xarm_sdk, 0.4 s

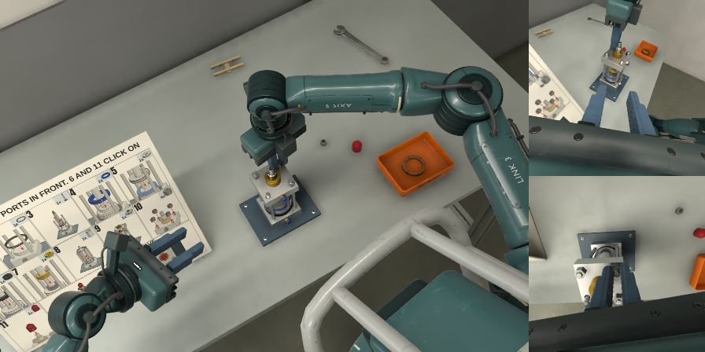R 516 -36 152, 0 1 -100, 18 -98 -1, 12. L 418 180 228, 31 -83 -47, -94 -35 -1, 30. Base. Camera 43 138 1019, 46 -14 -88, -47 -88 -11
right.set_servo_cartesian([515.8, -35.7, 152.5, -179.6, -0.2, 10.4])
right.set_gripper_position(95)
left.set_servo_cartesian([417.5, 180.1, 228.4, -179.3, -61.7, -70.3])
left.set_gripper_position(234)
base.move(0.0, 0.0, 0.0)

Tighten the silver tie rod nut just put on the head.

right.set_servo_cartesian([517.2, -35.7, 152.5, -179.6, 0.0, -25.3])
right.set_gripper_position(2)
left.set_servo_cartesian([417.8, 180.3, 228.3, -179.4, -61.7, -70.3])
base.move(0.0, 0.1, 0.0)
